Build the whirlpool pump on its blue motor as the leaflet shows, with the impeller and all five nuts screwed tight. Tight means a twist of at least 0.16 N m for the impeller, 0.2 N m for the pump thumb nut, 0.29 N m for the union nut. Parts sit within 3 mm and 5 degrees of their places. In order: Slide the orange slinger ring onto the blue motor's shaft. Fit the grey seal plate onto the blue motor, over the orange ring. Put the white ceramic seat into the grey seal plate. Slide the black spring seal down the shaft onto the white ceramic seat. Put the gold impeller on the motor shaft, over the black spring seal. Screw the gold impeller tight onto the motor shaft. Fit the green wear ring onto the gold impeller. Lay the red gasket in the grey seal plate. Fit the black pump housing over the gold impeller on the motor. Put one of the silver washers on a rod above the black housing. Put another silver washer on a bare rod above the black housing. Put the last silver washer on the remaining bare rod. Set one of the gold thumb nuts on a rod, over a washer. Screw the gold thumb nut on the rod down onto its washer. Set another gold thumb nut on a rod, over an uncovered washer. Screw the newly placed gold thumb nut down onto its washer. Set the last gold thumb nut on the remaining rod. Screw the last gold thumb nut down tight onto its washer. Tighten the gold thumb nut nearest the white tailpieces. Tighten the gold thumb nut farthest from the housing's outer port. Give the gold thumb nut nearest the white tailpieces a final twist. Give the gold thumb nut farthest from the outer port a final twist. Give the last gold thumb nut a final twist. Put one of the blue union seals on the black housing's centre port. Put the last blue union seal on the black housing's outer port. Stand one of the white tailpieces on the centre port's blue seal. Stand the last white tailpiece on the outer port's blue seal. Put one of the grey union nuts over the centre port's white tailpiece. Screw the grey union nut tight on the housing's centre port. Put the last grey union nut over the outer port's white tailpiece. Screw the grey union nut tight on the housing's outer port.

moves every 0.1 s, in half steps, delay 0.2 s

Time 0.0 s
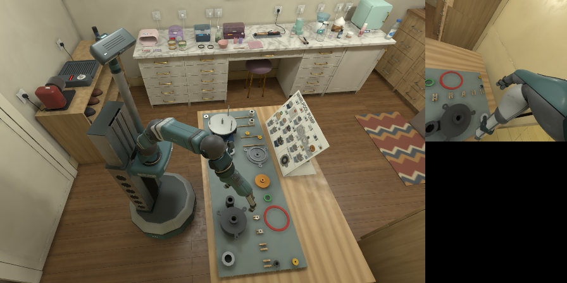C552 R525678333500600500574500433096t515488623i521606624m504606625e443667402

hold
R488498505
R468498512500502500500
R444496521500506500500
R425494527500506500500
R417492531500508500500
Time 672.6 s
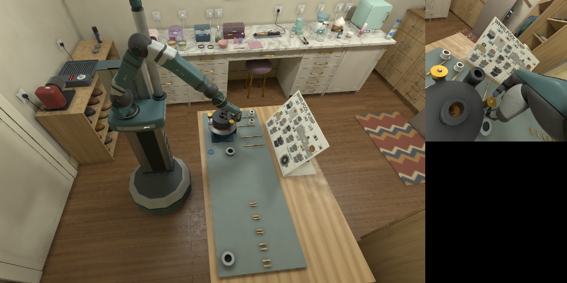C552 R528708459500600500599500489018t515524625i515570626m506543574e426607467

R496474592500482500500
R495486603501482501500
R494498602501482501500
R495506593500482500500
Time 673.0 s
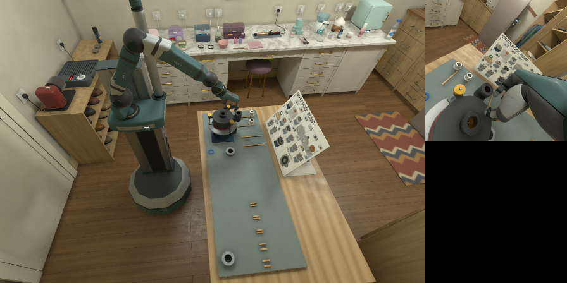C552 R527701474500600500600500499018t515524625i515570626m506544574e421604471

R495520561500488500500
R497528527
R500522508
hold
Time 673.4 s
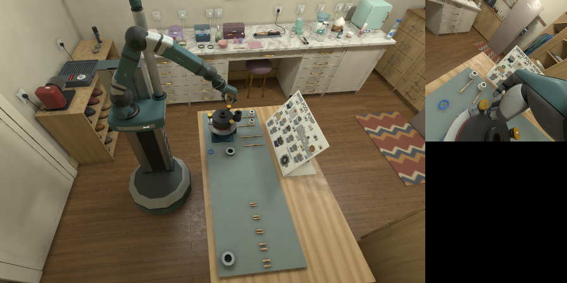C552 R526703490500600500600500509018t515524625i515570626m506544574e422605476

hold
hold
hold
R499516501
R497530503
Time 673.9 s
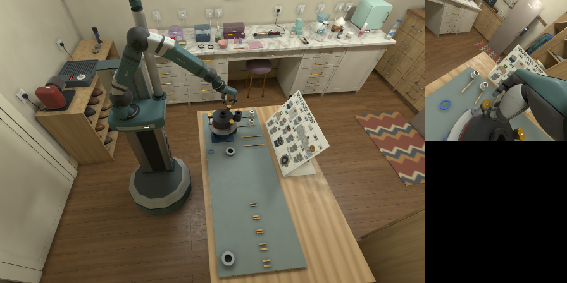C552 R526705490500600500600500509018t515524625i515570626m506544574e423605477

R499532501
R500522500
hold
R500502500
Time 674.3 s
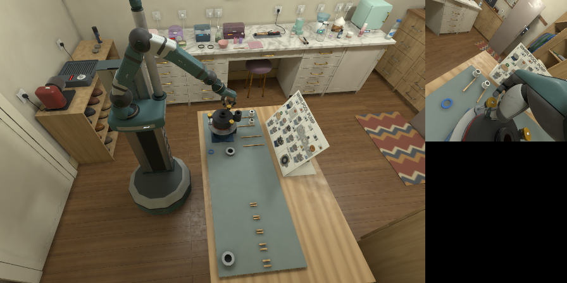C552 R525710491500600500600500509018t515524625i515570626m506544574e425607477

hold
hold
Rt500506500i500493500
R497500500
Rt500506500i500493500
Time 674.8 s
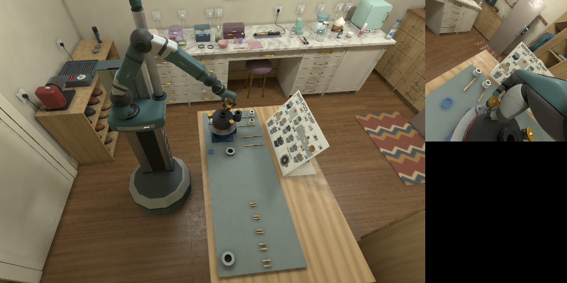C552 R525712491500600500600500509018t515524625i515570626m506544574e426607477

Rt500505500i500498499
Rt500502499i500493498
Rt500507498i501488497m500500498
R500500500t501511496i502483495m500500497
Rt501513496i503482495m500500497
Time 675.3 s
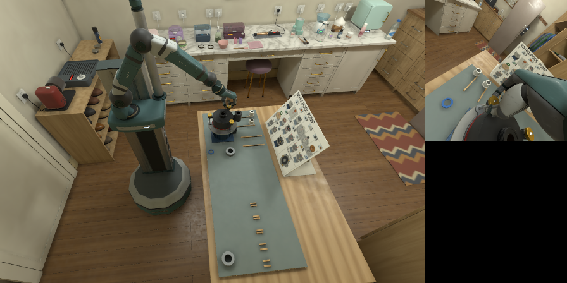C552 R525712491500600500600500509011t515529625i515566626m507544574e426607477

Ri503484495m500500497
Rm500500497
Rm500500497
Rm500500497
hold
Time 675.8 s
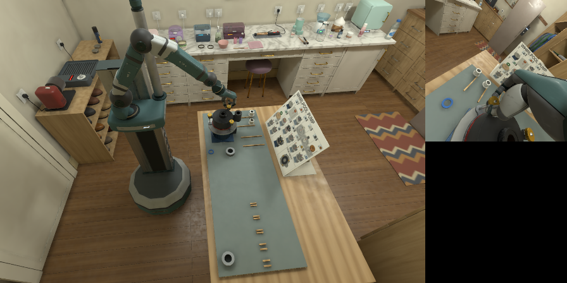C552 R525712491500600500600500509009t515530624i516564626m507544569e426607477

Rm500500497
hold
Rm500500497
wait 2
Rm500501498
hold
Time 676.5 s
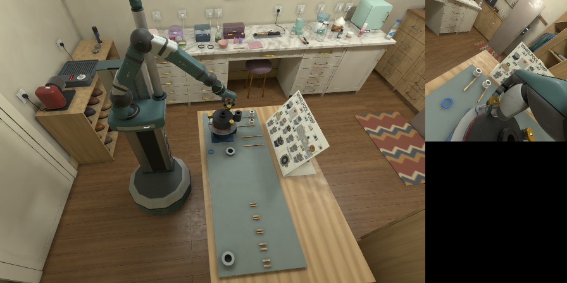C552 R525712491500600500600500509009t515530624i516564626m507544565e426607477

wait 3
Rt501507498i501493498m500500501
Rt500496500i500504500m500500502
Rt498495500i501504500m500500503
Rt493497500i507502500m500500503
Rt488502500i512498500
Rt486507500i514494500m500500502
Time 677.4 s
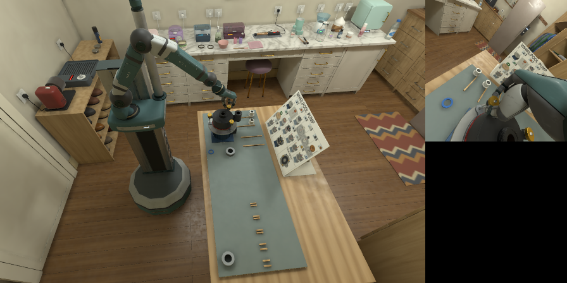C552 R525712491500600500600500509013t515528624i516567626m507545564e426607477

Rt490508500i509492500
Rt499510500i502491499m500499502
Rt507512499i494487497
Rt511514498i492486496m500500501
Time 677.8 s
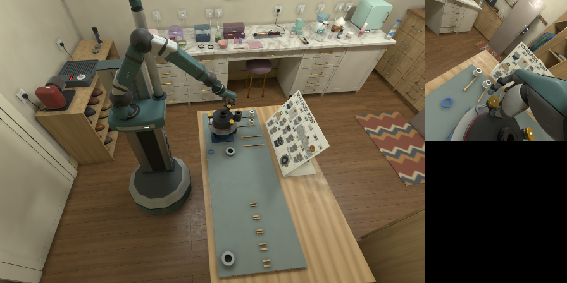C552 R525712491500600500600500509008t500531624i531563626m507545567e426607477

Rt513509499i494491497
hold
Rt513509498i494491496
Rt514510497i494491496m500500501
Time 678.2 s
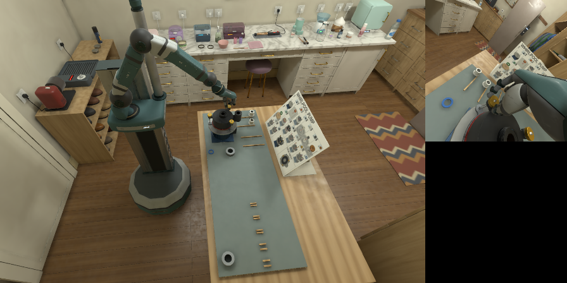C552 R525712491500600500600500509001t501535624i528557626m507544568e426607477

Rt514511496i493491495
Rt514512496i494490496
Ri494489496
Rt509515495
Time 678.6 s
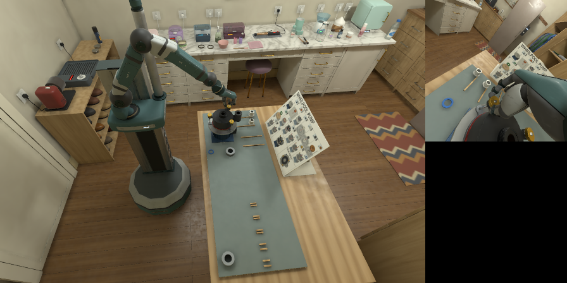C552 R525712491500600500600500510006t509531625i524560626m507544569e426607477

hold
Rt501499500i497502500
Rt500495500i498505500
Rt499494500i499505500
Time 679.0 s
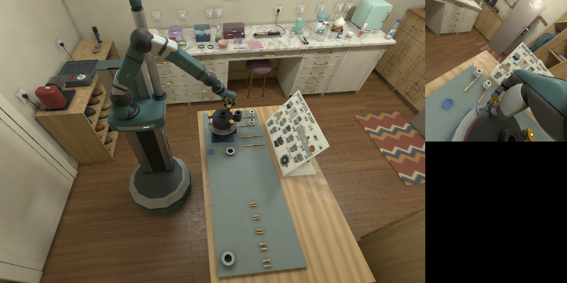C552 R525712492500600500600500510008t517531624i517563626m507544569e426607477

Rt495496500i504503500
Rt488500500i510499500
Rt484506500i514495500
Rt486508499i513493499
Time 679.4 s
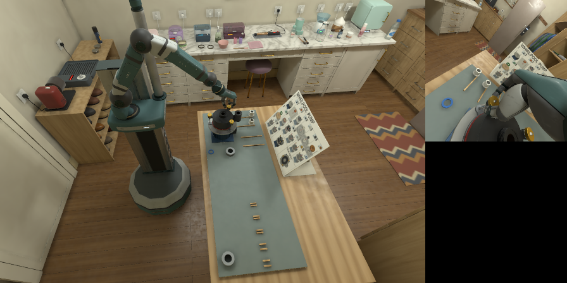C552 R525712491500600500600500509016t516526625i516568626m507544569e426607477

Rt495509499i506492499
Rt504511499i497489498
Rt510514499i492486497
Rt513510499
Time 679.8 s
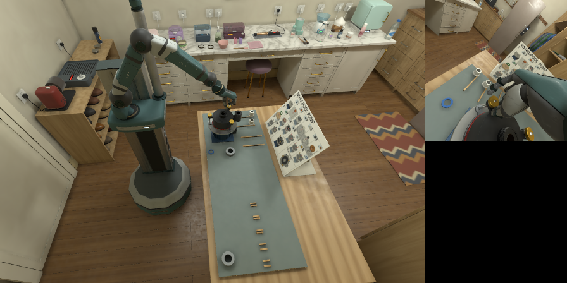C552 R525712491500600500600500509008t500531624i531563626m507544569e426607477

Ri495491497
Rt513509498i495491496
Rt513510498i494491496
Rt513510497i493491496
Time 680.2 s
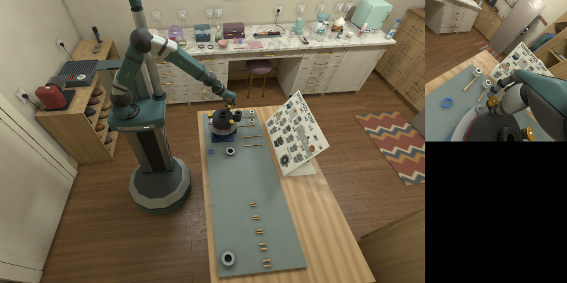C552 R525712491500600500600500509001t502535624i528558626m507544569e426607477

Rt514511496i493490495
Rt515512496
Rt514514496i495488496
Rt513515496
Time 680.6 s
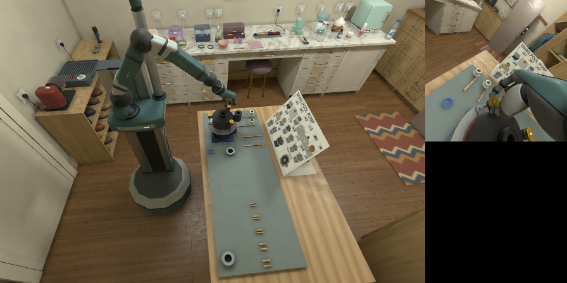C552 R525712491500600500600500510006t505532624i522561626m507544569e426607477

Rt507500500i496501500
Rt505497500i498503500
Rt504495500i499504500
Rt499497499i501503499
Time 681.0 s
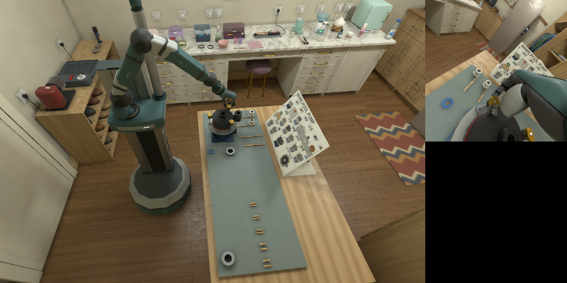C552 R525712491500600500600500510010t512530625i516564626m507544569e426607477

Rt492499500i508501500
Rt486504500i514497500
Rt485507500i515493500
Rt491509499i509492499
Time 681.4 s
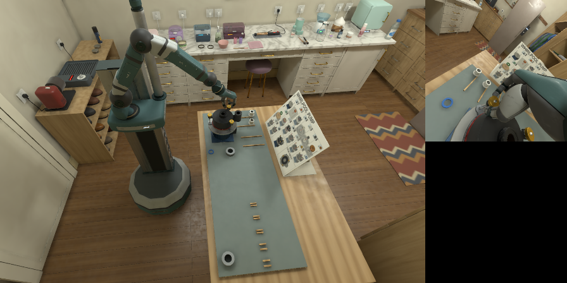C552 R525712491500600500600500509016t514526624i517568626m507544569e426607477

Rt500511499i500490498
Rt508513499i493487497
Rt511514498i492486496
Rt512509499i494491497
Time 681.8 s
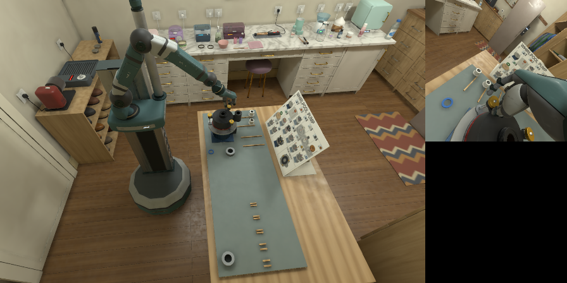C552 R525712491500600500600500509003t500534624i531560625m507544569e426607477

Rt512509499i495492497
Rt513509498i495492497
Rt513510497i494492496
Rt514511496i494491496
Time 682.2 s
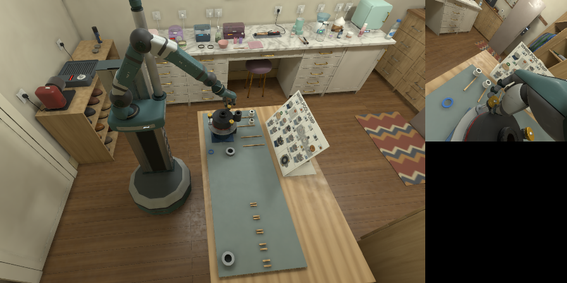C552 R525712491500600500600500509002t503534625i527557625m507544569e426607477

Rt514512496i494490496
Ri495489496
Rt511515495i495488496
Rt510516495
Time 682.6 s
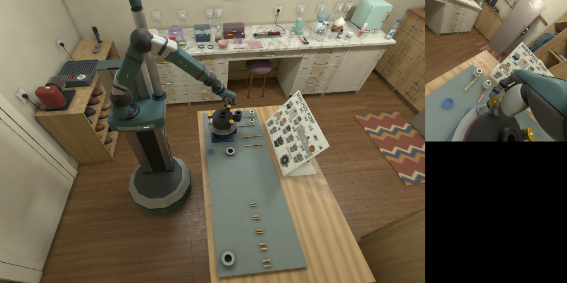C552 R525712491500600500600500510006t507531624i523560626m507544569e426607477

Rt504499500i496503500
Rt502495500i498506500
Ri500505500
Rt494497500i505503500
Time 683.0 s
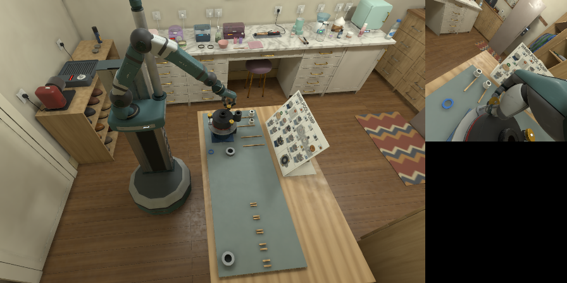C552 R525712491500600500600500510009t515530625i516564626m507544569e426607477

Rt488502500i512498500
Rt484506500i515494500
Rt488509499i511492499
Rt496510499i503491499
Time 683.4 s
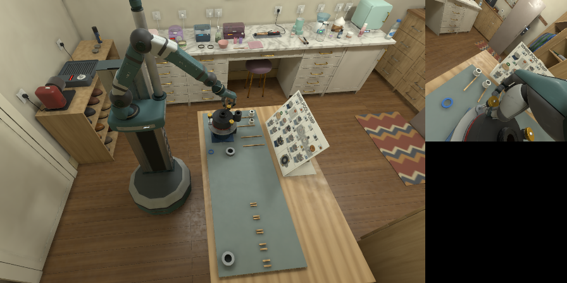C552 R525712491500600500600500509016t511526625i521568626m507545569e426607477

Rt506512499i496488498
Rt511513498i493486496
Rt513509499i494491497
hold
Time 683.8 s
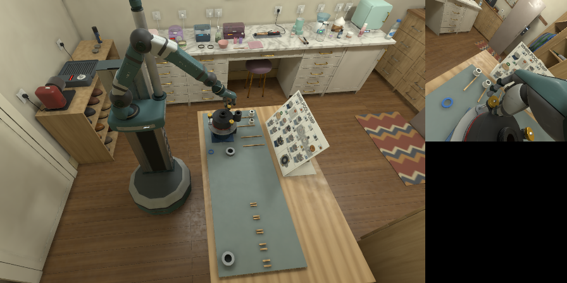C552 R525712491500600500600500509003t500534624i530559626m507545569e426607477

Rt513509498i494491496
Rt513510497i494491496
Rt512512496i494491496
Rt512513496i494491496
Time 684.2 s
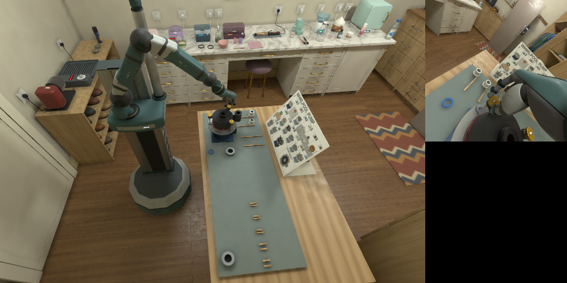C552 R525712491500600500600500509004t505533625i527558626m507545569e426607477

Ri494490496
Rt512514496i495489496
Rt510515495
Rt503499499i496502500
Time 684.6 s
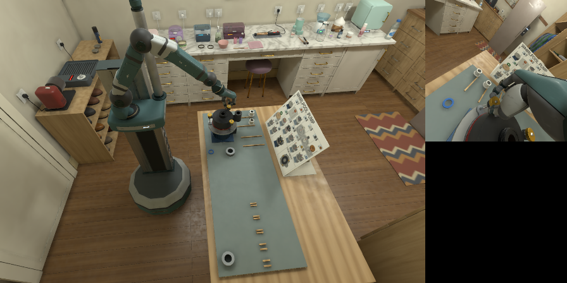C552 R525712491500600500600500510007t511531625i521562626m507545569e426607477

Rt501496499i498505500
Rt500495500i498505500
Rt496496500i503503500
Rt490500500i509500500
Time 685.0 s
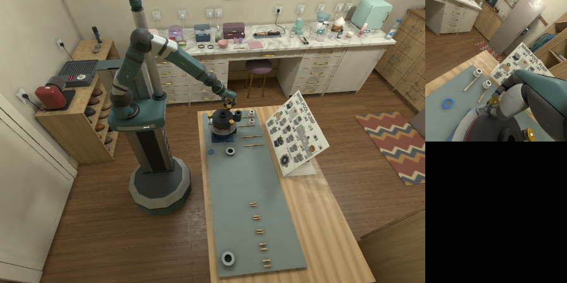C552 R525712491500600500600500510011t517529624i515566626m507545569e426607477

Rt485504500i514496500
Rt485508500i513493500
Rt492509500i507492499
Rt502511499i499489498
